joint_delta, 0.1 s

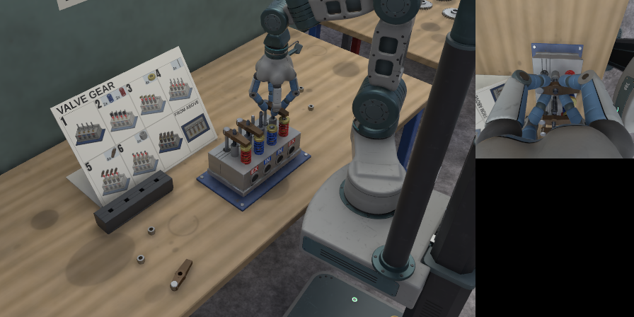R joints 63 -73 -7 124 0 62 -118, 407 -98 181, 0 0 -100, -63 78 0, 30, tips 0 -24 157, 24 0 157, 0 25 157, -24 0 157. Torso joints 587. Base. Camera -172 883 996, 43 -61 -67, -82 -58 -1

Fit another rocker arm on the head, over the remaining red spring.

R500500504507500489500485t500505498i491498496m500493497r510498496 B500500500
